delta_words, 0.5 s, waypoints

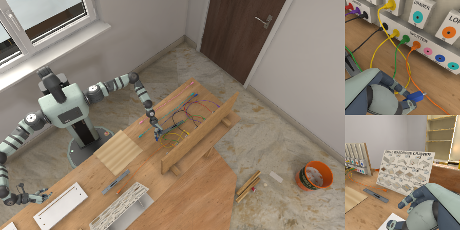R -700 1655 339, 44 62 65, 83 -1 -55, 15, tips 12 20 105, 12 59 105, 5 37 62, -8 34 55. L -37 1809 789, -22 58 -79, -88 -47 -10, 3, tips 14 -28 105, 14 -48 106, 5 -38 54, -8 -36 48. Base. Camera 1892, 4 88 48, 100 -5 0

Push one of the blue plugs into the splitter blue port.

R right 0 close 1t500500500i500500500m500499501r500500500 L right 38 down 12 near 70 tipaway 2 ccw 27 tipleft 15 close 3t501491498i501510497m500500500r500500500 B500500500
